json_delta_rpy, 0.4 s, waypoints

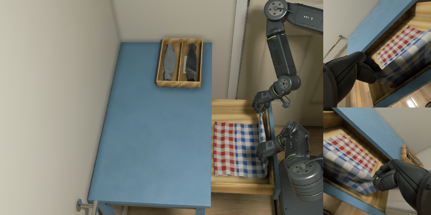R 383 -104 817, -7 1 -100, 99 -9 -7, 0, tips 14 39 101, 18 49 105, 3 46 104, -11 44 102, -23 46 92. L 382 117 812, -7 0 -100, -100 0 7, 0, tips 14 -37 103, 17 -49 106, 4 -47 105, -11 -42 102, -23 -44 92. Base. Camera 628 892 2154, 11 -60 -79, -99 -9 -8

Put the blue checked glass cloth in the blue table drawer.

{"right": {"position": {"x": -1.1, "y": -0.1, "z": -10.5}, "rotation": {"roll": 0.1, "pitch": 0.0, "yaw": 0.0}, "thumb": {"thumb_x": 0.0, "thumb_y": 7.9, "thumb_z": -3.8}, "index": {"index_x": -0.6, "index_y": -8.3, "index_z": -3.1}, "middle": {"middle_x": 0.2, "middle_y": -1.1, "middle_z": -0.3}, "ring": {"ring_x": 0.0, "ring_y": 0.6, "ring_z": 0.0}, "little": {"little_x": 0.1, "little_y": 0.0, "little_z": 0.0}}, "left": {"position": {"x": -1.1, "y": -0.1, "z": -9.5}, "thumb": {"thumb_x": 0.9, "thumb_y": -11.4, "thumb_z": -4.8}, "index": {"index_x": -0.6, "index_y": 10.9, "index_z": -4.0}, "middle": {"middle_x": -0.2, "middle_y": 4.3, "middle_z": -2.3}, "ring": {"ring_x": 0.0, "ring_y": 0.1, "ring_z": 0.0}, "little": {"little_x": 0.1, "little_y": 0.0, "little_z": 0.0}}}
